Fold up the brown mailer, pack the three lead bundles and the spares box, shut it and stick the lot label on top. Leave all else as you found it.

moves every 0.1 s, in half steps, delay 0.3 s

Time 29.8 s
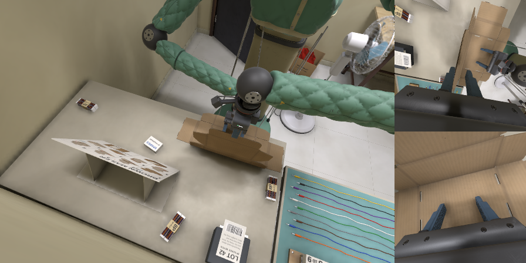C557 R549709372480578440405500532070e458648475 L539644340500600501532499595026e664586328

L503498501
hold
hold
L501500502
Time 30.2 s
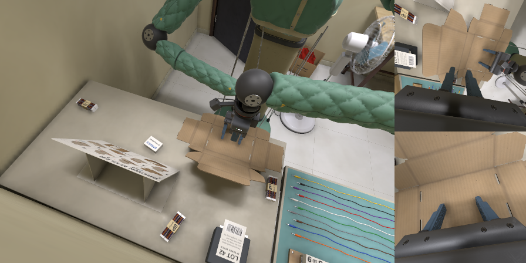C557 R549709372480578440405500532070e458648475 L538644340500600500532500595026e664586328

hold
hold
hold
R499482503 L523514538501500508520
R501460506503496501500e486482488 L546532572505500517538
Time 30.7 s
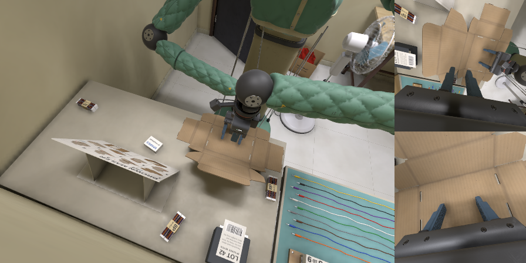C557 R549709372480578440405500532070e458648475 L538644340500600500532500595026e664586328

R505452517509478505500e471460482 L557546586507500521500
R509460531516460511497e457442481 L549552577507500521500
R508470544523446514500e452430479 L533574562508500525500
R505476548526442515497e454426474 L516592543510500528500
